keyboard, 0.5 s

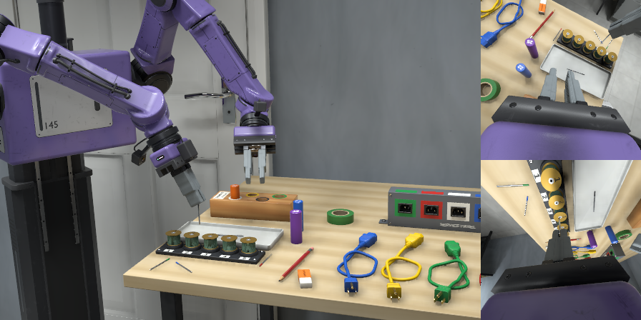R -107 401 1317, 43 89 -17, 35 0 94, 3. L 17 395 1453, -3 71 -71, -100 0 5, 20. Camera 1298, -1 24 97, 100 4 0

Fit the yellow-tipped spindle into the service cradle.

R> a31 f13 w12 z3
